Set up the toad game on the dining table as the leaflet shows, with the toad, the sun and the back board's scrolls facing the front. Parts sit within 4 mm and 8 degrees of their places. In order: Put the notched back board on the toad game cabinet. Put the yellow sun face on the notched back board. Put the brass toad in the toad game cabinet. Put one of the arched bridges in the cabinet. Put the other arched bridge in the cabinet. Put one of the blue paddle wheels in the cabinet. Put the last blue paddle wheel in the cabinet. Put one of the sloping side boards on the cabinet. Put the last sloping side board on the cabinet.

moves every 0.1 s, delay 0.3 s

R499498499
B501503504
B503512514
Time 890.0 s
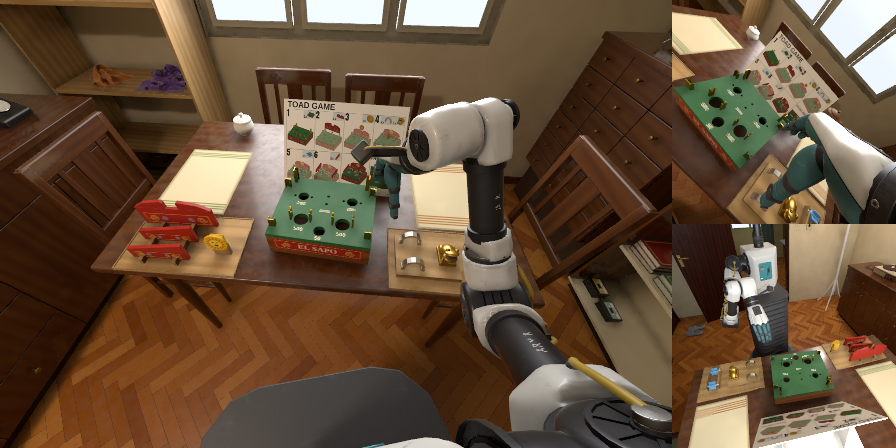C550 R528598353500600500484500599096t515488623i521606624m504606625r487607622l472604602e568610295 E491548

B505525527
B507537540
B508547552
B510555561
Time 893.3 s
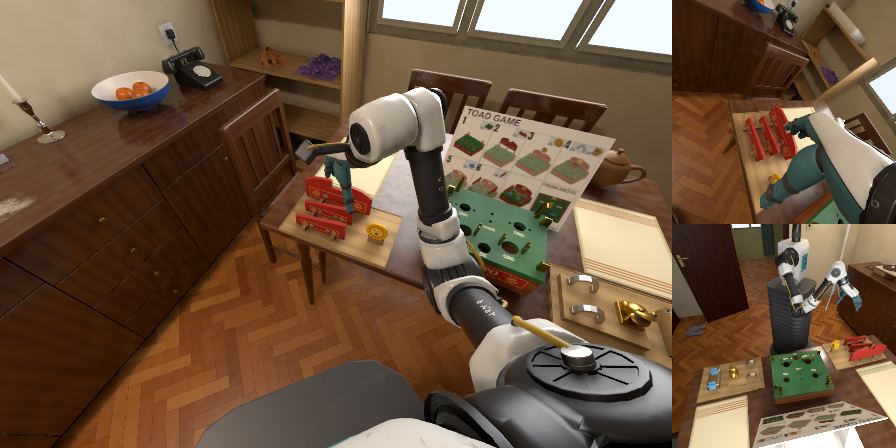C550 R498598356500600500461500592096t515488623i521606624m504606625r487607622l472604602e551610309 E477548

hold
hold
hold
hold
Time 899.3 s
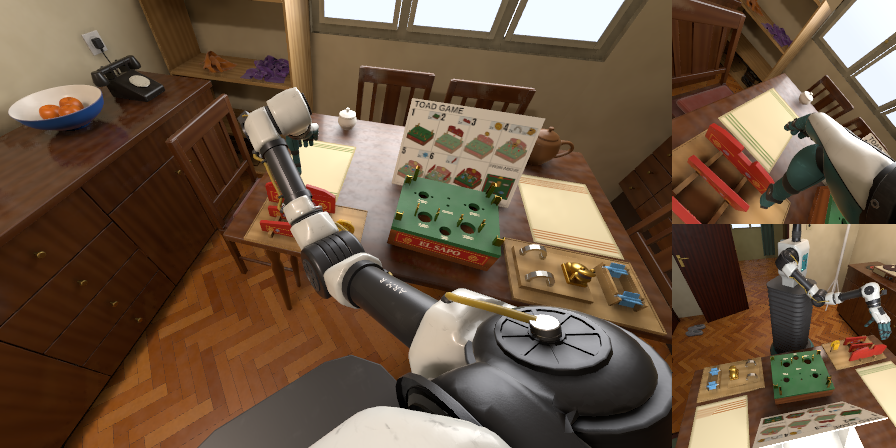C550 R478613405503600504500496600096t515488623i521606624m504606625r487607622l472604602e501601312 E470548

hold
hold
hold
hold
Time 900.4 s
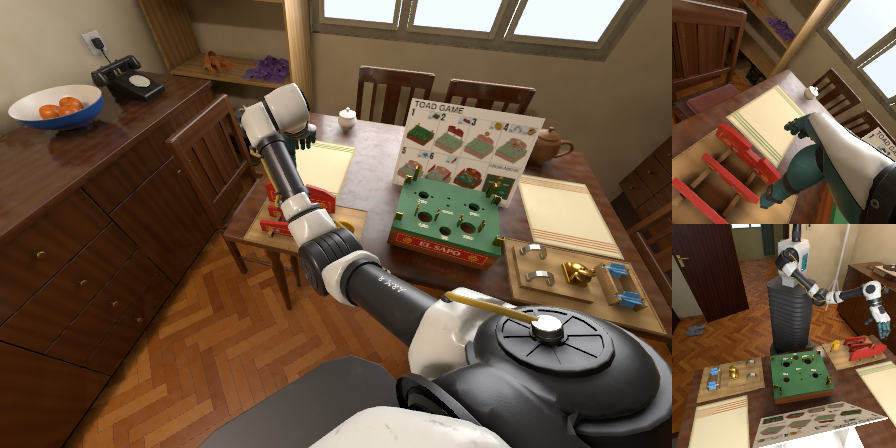C550 R476613403500600500502500600096t515488623i521606624m504606625r487607622l472604602e501600312 E470548

R497526511500506500500t500513501i500486501m500488500r500488500
R496532513500507500500t500512500i500489500m500488500r500488500l501494503
R496535513500506500500t500512500i500489500m500488500r500488500l501491503
R497533510t500512500i500490500m500488500r500488500l500490502
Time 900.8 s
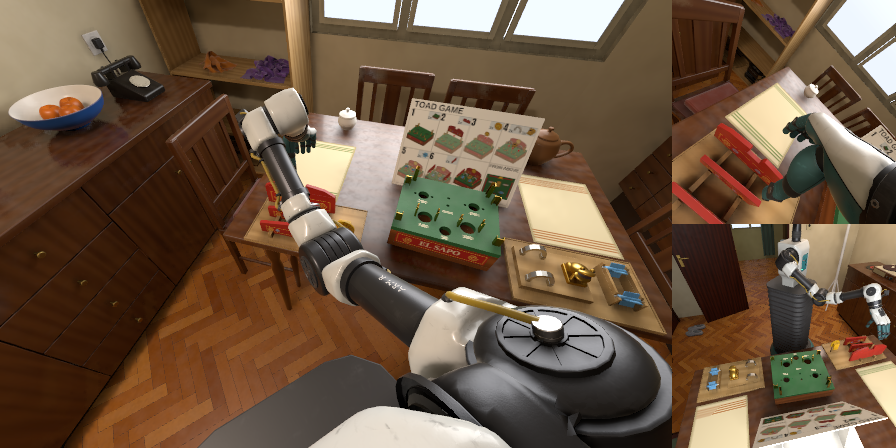C550 R475617405500600500505500600084t515498624i521595626m504597625r488597622l472598606e501600312 E470548

R498527506t500512500i500489500m500488500r500488500l500487501
R500520502t500504500i500498500m500499500r500495500l499495499
R500512500t501515498i500493499m500497499r500496500l500495498
R500507498t500499500i500499500m500499500l500499499
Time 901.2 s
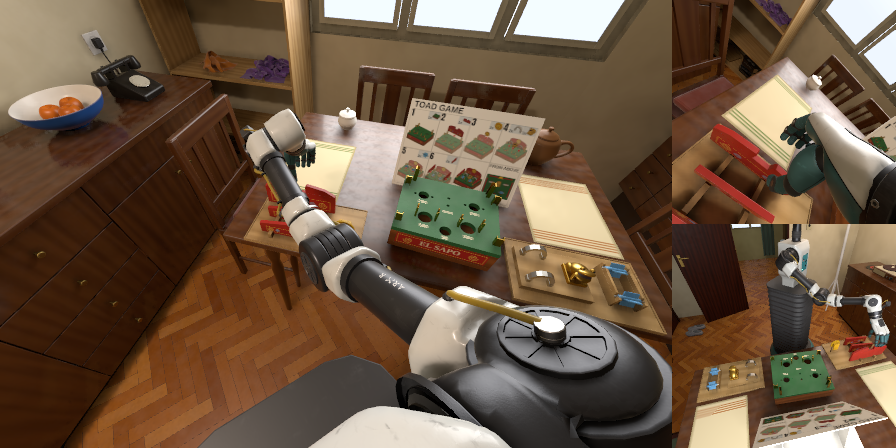C550 R474631410500600499511501599055t515512624i521581626m504582625r488582622l473584611e501598313 E470548

R499502498t500510498i500492499m500494499
Rt499496500i500499500m500497500
hold
Rt500495501
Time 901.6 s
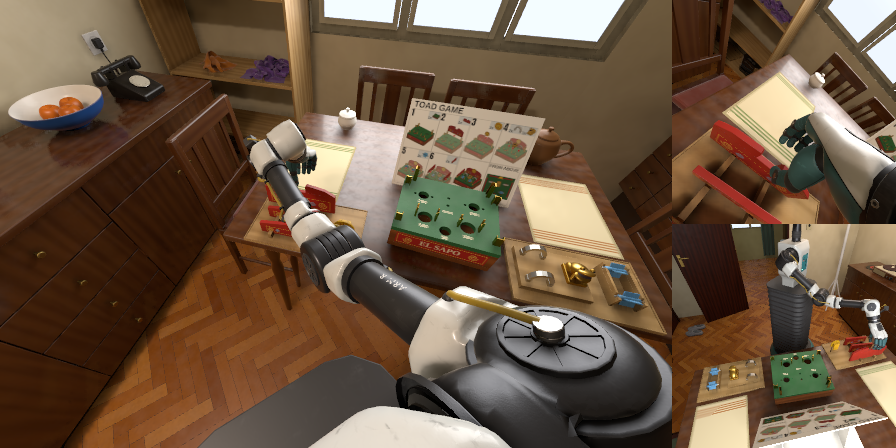C550 R474636411500600500511500599041t515521624i521576625m504578625r488576622l473578609e501599313 E470548

hold
Ri500501500
hold
R500502499t500505500i500496500m500496500r500495500l500495500
R500510500
R501519500500501499500t500505500i500496500m500496500r500495500l500495500
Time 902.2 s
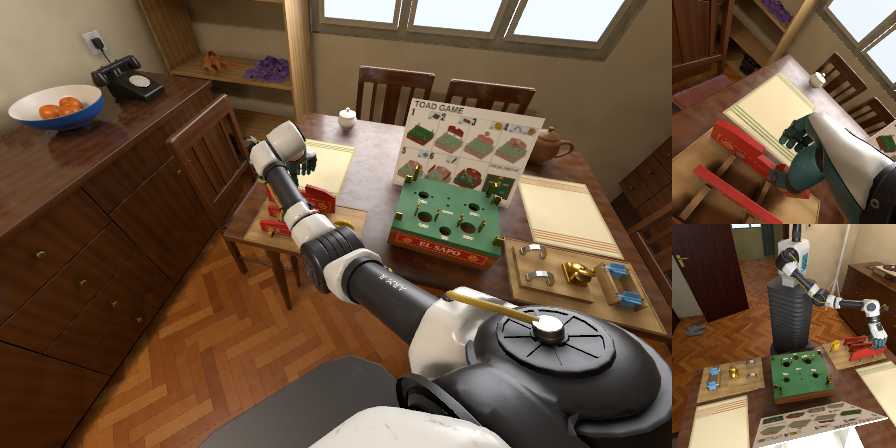C550 R474636411500600500511500599042t515518624i521575625m504575625r488576622l473578609e501599313 E470548

R501523499t500504500i500496500m500496500r500495500l500495500
R500524498t500504500i500496500m500496500r500495500l500495500
R499523498t500504500i500496500m500496500r500495500l500495500
R500518499t500504500i500496500m500496500r500495500l500495500
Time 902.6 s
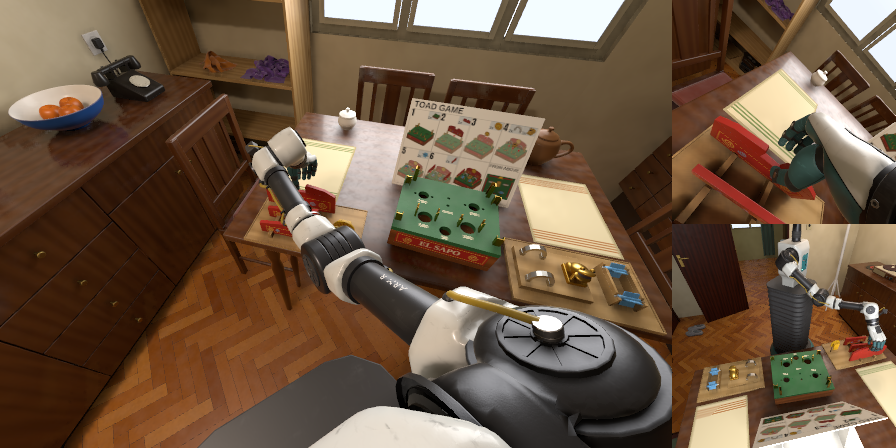C550 R474642411501600499512500599032t515524624i521570625m504571625r488571622l473573609e502599313 E470548

R500512499t500504500i500496500m500496500r500495500l500495500
R500507499t500504500i500496500m500496500r500495500l500495500
Rt500504500i500496500m500496500r500495500l500495500
Rt500504500i500495500m500496500r500495500l500495500
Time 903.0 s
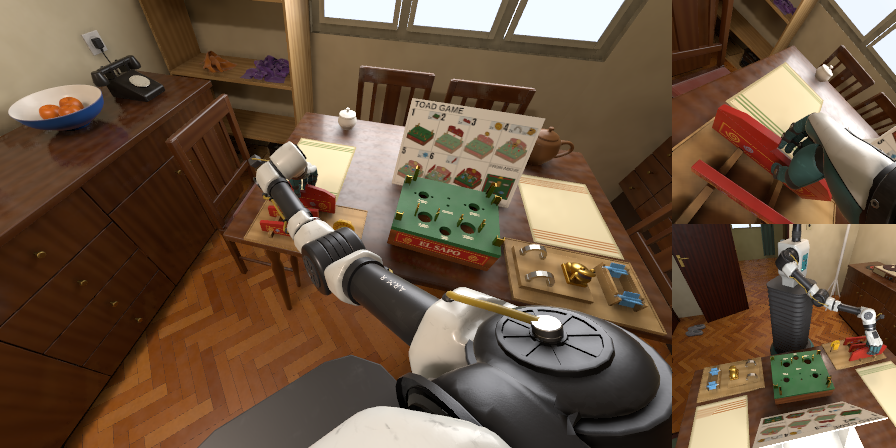C550 R474651411501600499512500599022t515528624i521565625m504566625r488564622l473566609e502600313 E470548

Rt500504500i500495500m500496500r500494500l500495500
Rt500505500i500495500m500496500r500494500l500495500
Rt499500500i500499500m500496500r500494500l500495500
Rm500496500r500498500l500496500
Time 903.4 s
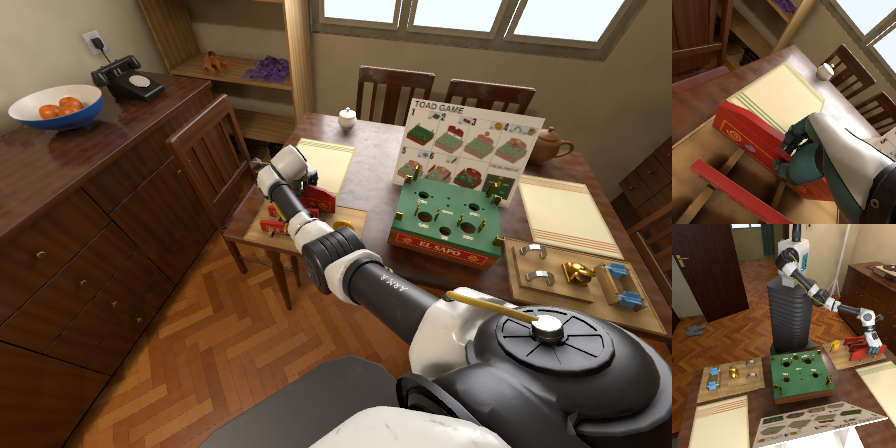C550 R474652411501600500512500599012t516533624i521560625m504560625r488558622l472559609e502600313 E470548

Ri500501499m500496500r500500499
Ri500501500m500495500
Rt500507498i500497499m500500499r500498499
Rt501516495i500492498m500498498r500498499
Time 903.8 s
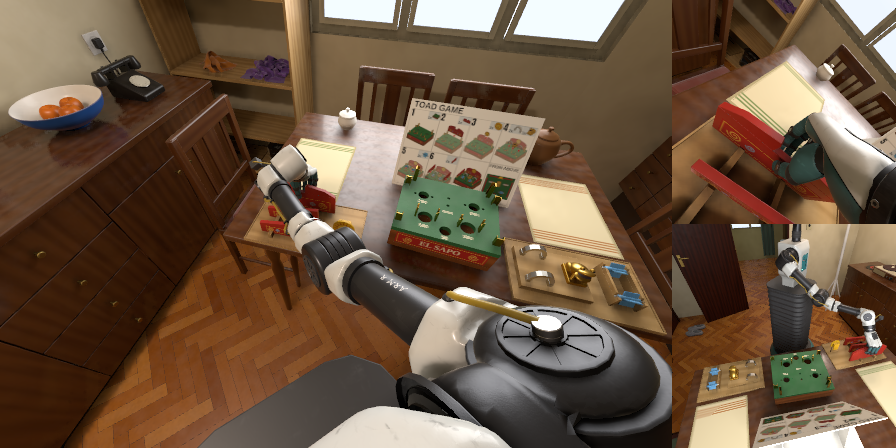C550 R474652411501600500512500599011t515532625i521558626m504556625r487553622l472554609e502600313 E470548

Rt502523492i499489496m500496497
Rt502523492i499489496m500494497r501497499
Rt502521492
hold
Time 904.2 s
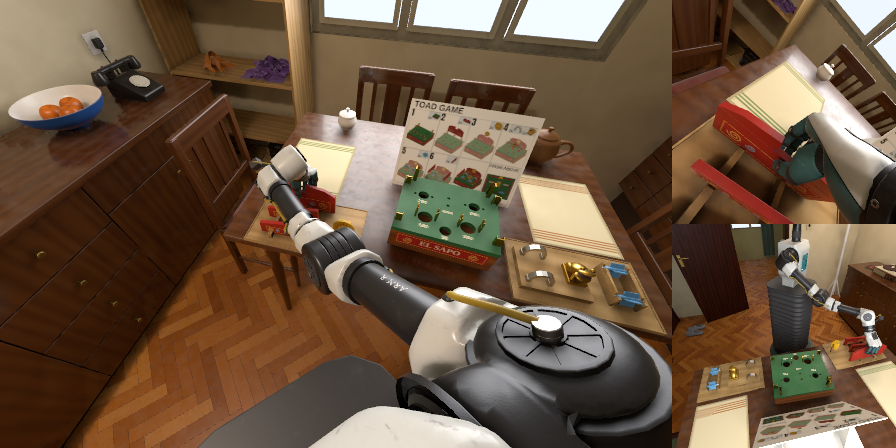C550 R474652411501600500512500599008t515534624i521557625m504556625r487553622l472553609e502600313 E470548

hold
R500488498r500496498
R500477498
R501463499
R504456499
R512449500
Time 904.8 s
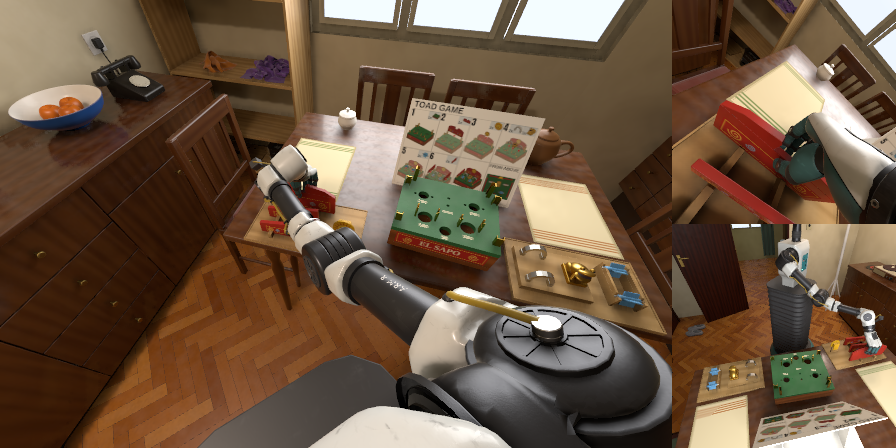C550 R474652411501600499512501599007t516535624i521557625m504556625r488553622l472553609e502600312 E470548

R521447500
R532450500t500520493i500487495m501494497r501498499
R542455500
R549464500
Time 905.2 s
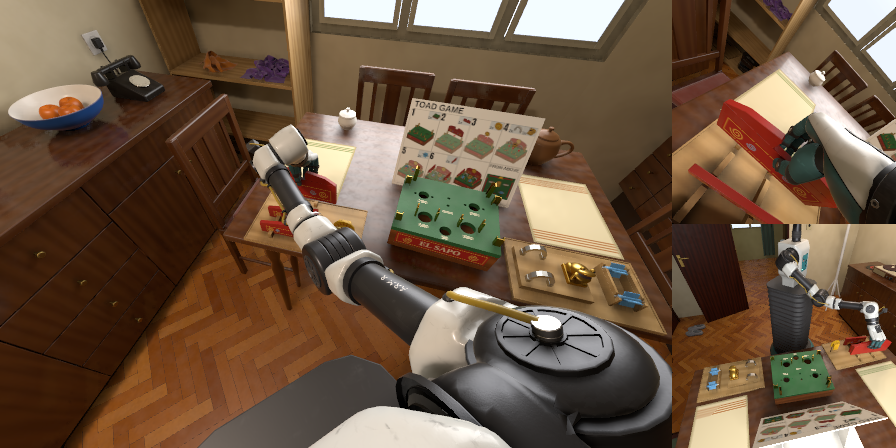C550 R476636411500600500512500599007t516535624i521558625m504555625r487552621l472553609e503600313 E470548

R553471501
R556479501500501499500
R557484501
R559487501
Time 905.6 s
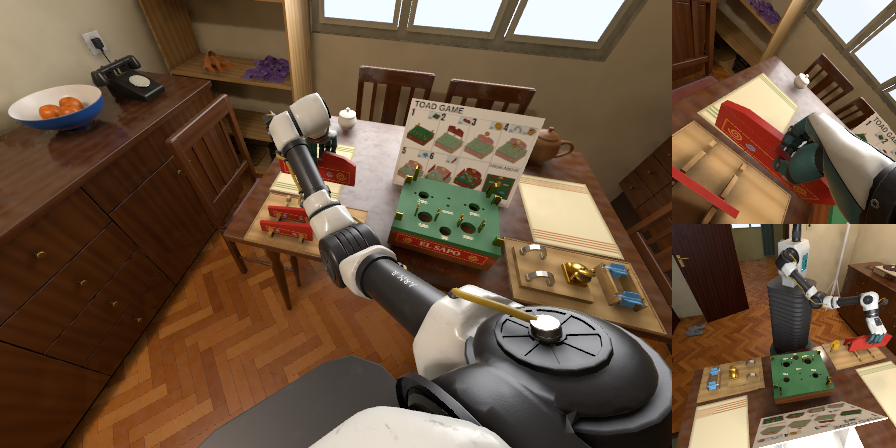C550 R491619412500600500512500599007t516535624i522558625m504555625r488553621l472553609e511601316 E470548

R560490501500500499500
R560493501
R559495500500501499500
R559495500
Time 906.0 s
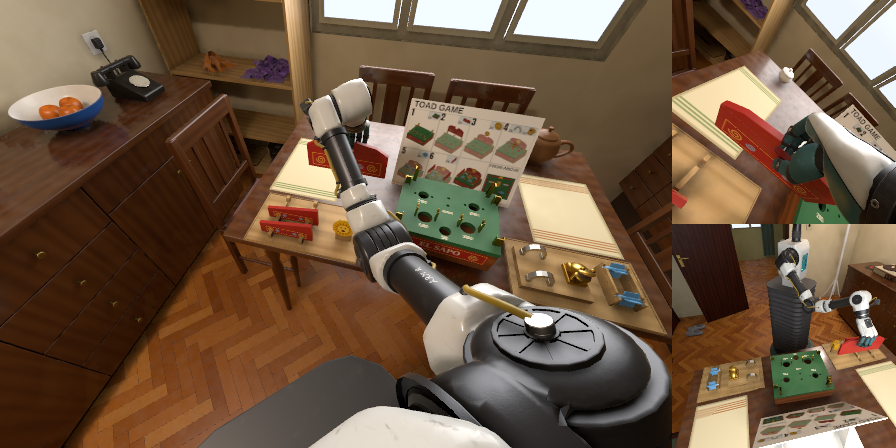C550 R514613413501600500513500599007t516535624i522557625m504555625r488553621l472553609e527603320 E470548

R560495500500501499500
R561495501
R560495501501501499500
R560495501
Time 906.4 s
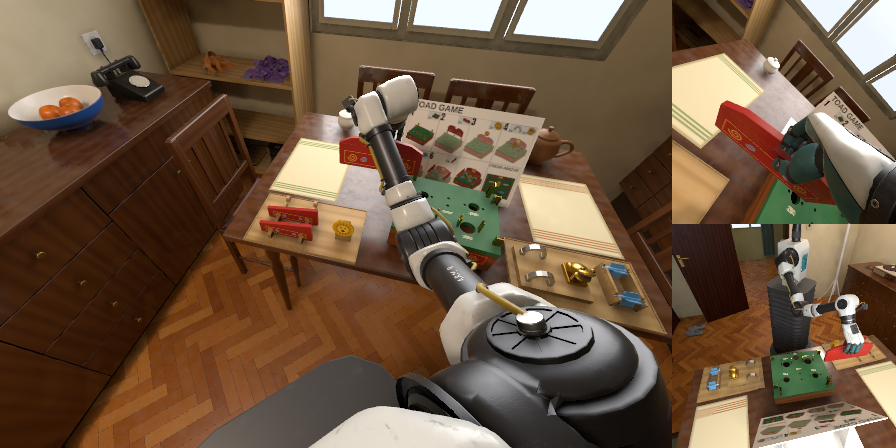C550 R537612413502600500514500599007t516535624i522557625m504555625r488553621l472553609e547603320 E470548

R560495500
R560496500500501499500
R559497500
R556499501
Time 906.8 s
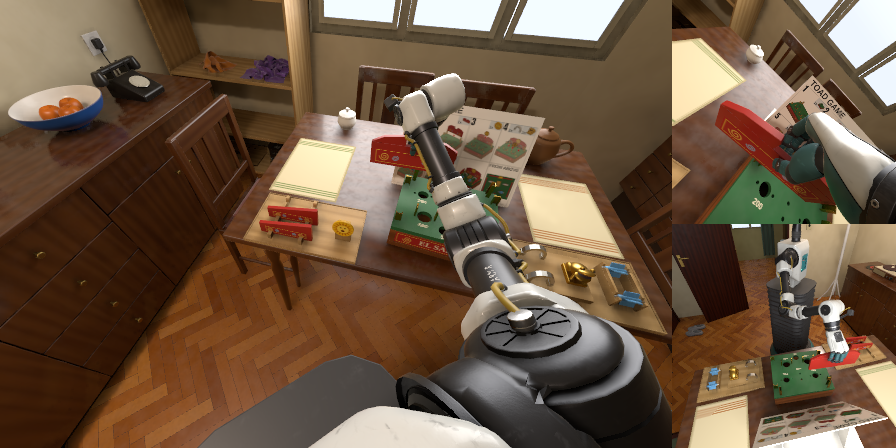C550 R561611414503600500515499599007t516535624i522557625m504555625r488553621l472553609e568597318 E470548

R554501501
R542506500
R529509499
R514509498
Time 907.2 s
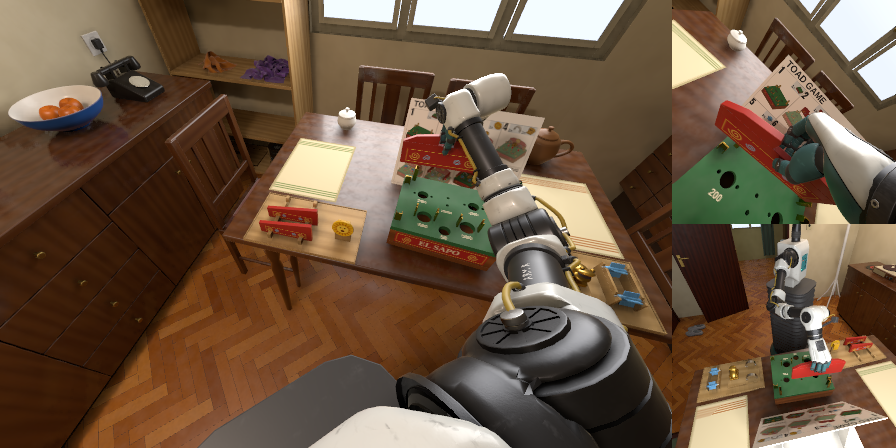C550 R584611415504600500515499599007t516535624i522557625m504555625r488553621l472553609e583588314 E470548

R505506498t499520492r500498499
hold
hold
hold
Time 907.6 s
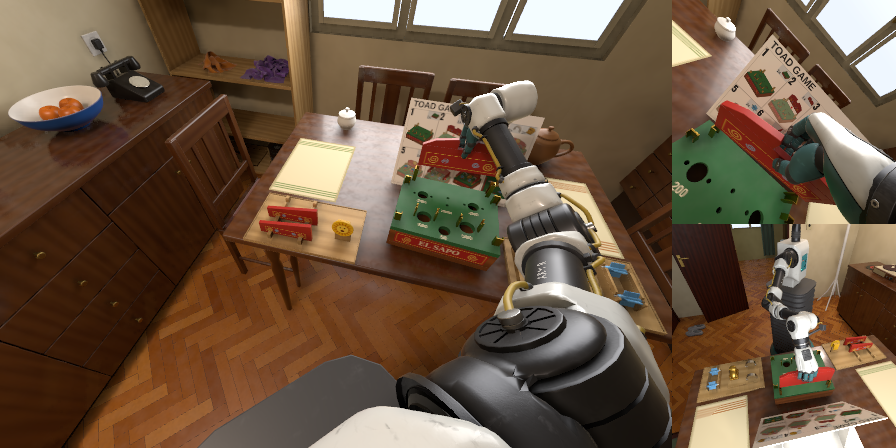C550 R598615416504600500515499599007t516535624i522557625m504555625r488553621l472553609e587585312 E470548

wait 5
Ri499491497l501503500
hold
hold
Rt499519493i499490496l500500499
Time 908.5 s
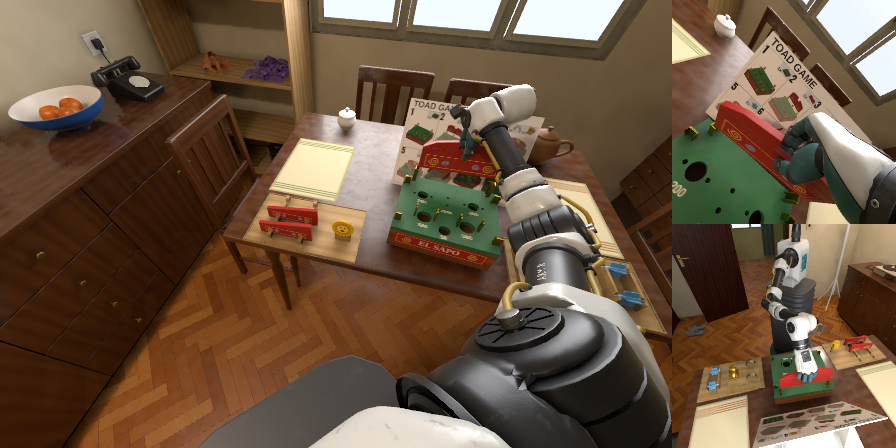C550 R598616416504600500515499599007t516535624i522557625m504555625r488553621l472553609e588585312 E470548

hold
Ri499491497l500499499
hold
hold
